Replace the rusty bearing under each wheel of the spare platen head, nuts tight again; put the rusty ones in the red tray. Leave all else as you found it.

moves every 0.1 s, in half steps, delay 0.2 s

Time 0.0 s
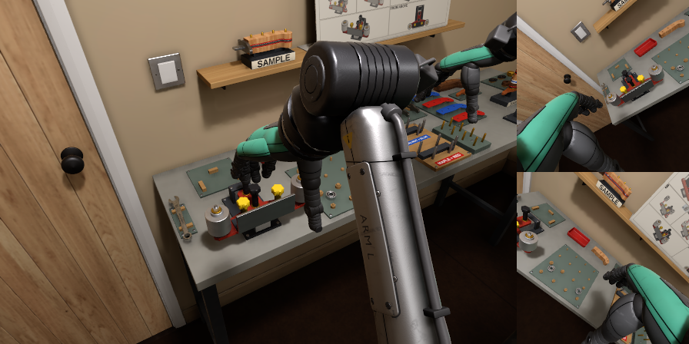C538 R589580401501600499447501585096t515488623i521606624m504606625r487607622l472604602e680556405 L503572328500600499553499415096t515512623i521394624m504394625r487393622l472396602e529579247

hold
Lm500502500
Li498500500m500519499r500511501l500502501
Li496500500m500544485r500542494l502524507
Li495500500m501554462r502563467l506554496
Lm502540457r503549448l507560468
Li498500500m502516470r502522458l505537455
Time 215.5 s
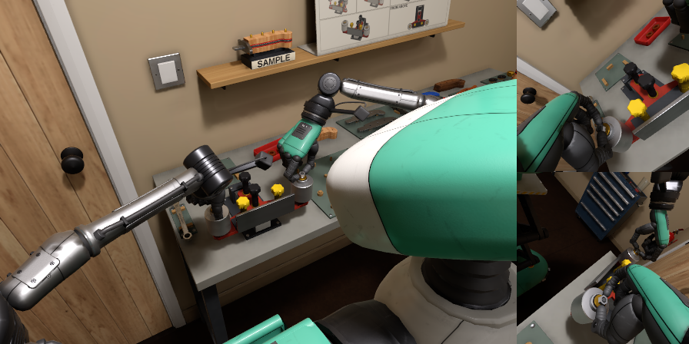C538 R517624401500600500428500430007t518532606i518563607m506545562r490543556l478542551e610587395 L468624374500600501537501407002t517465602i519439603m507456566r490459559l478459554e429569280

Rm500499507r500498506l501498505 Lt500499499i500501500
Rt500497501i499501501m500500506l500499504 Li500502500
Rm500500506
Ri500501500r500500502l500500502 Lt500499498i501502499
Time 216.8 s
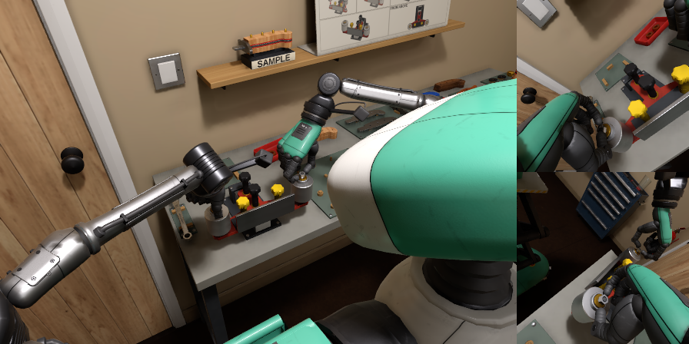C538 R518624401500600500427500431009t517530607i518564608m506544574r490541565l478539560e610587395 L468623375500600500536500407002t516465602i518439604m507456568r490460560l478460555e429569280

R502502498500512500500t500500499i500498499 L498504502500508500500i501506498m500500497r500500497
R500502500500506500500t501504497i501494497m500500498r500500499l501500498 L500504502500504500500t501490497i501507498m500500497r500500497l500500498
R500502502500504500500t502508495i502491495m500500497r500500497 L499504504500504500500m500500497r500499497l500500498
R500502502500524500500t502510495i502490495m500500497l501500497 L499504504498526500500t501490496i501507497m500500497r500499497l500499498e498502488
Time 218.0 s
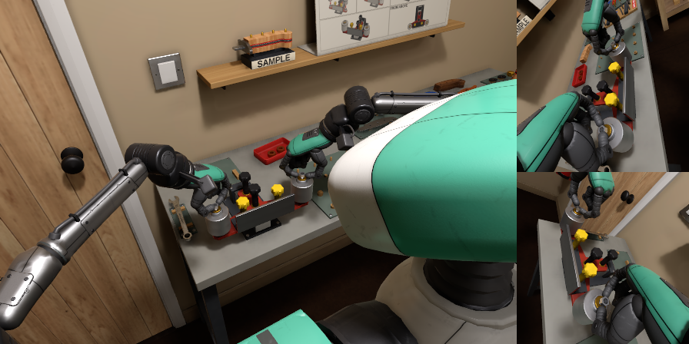C538 R519624400501600500409501542007t517531606i518562608m507544566r490541559l479540554e625579389 L468623375499600500430499429002t518465605i518440606m507455563r490458557l478459552e426579280

R502504498500606500500m500501498r499501498l500501498 L503506504500608500500
R500502498500606500500 L504506503500608498500e530504593
R500502498500606500500 L504506503500608498500
R500502498500608498500e394472508 L504504503500608500500e546494591
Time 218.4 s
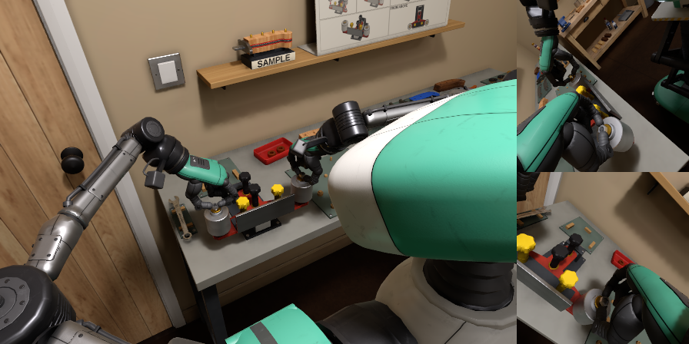C538 R519624400500600499464501593007t517531606i518562608m507545563r490542556l478541551e613572391 L468623376500600500400500498002t518464605i518440606m507455563r490458557l478459552e430581298

R498504498500608498500e392462496 L504504501500608502500
R498504498500604498500t502509496i502490495r500501500e398438476 L504504501500604502500t500492497i501507497r499499499
R498502498500572498500t501504498i501496498e429444472 L502504500498572500500t500497499i500503499r500500499
R498502500498532498500t500499500i500501500r500499500e464468481 L502504500498532500500t500501500i500499500r500501500
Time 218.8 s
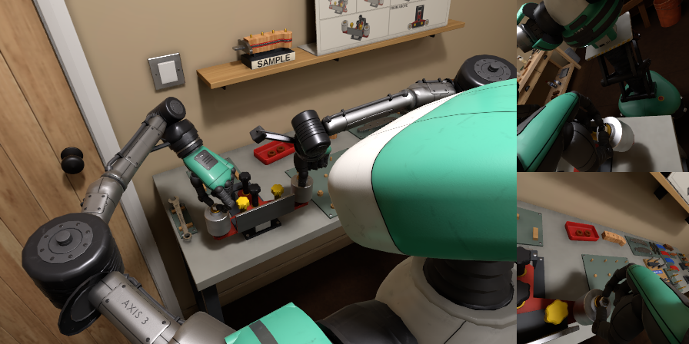C538 R519624400499600500531500595007t517531606i518562608m507545563r490542556l478541551e597566392 L469623376500600501422500562002t518464605i518440607m507455563r490458557l478459552e437580311

R498502500498508498500r500499500 L502504500500510502500
Rt500498500i500502500 Lt500503500i500498500
Rt500498500 Lt500503501i500498500r500499500
Ri499502501 Lt500503500i500498500
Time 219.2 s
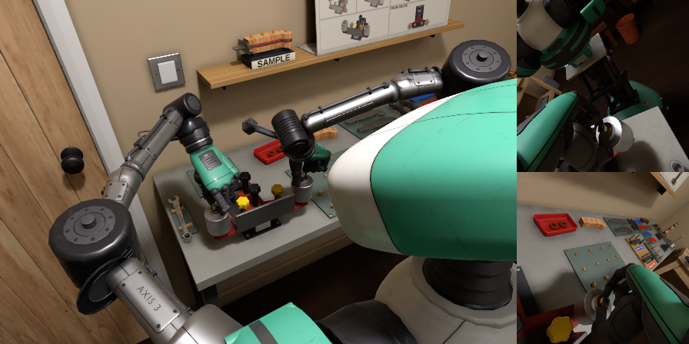C538 R519624400500600500553500585009t517530606i518563607m507545563r490542556l478541551e588558388 L469624376500600500438500579004t518466605i518438607m507455563r490458556l478459551e442580317

Ri499502501 Lt500503500m500501502r500500502l500500501
Lt500502500m500501506r500501504
R502502500500484500500 L500500500500482500500t499502501i499499501m500502507r500501503l501502505
R502502502500442500500i499502501 L500500500500436500500m500501507r500501506l500501503e471500462
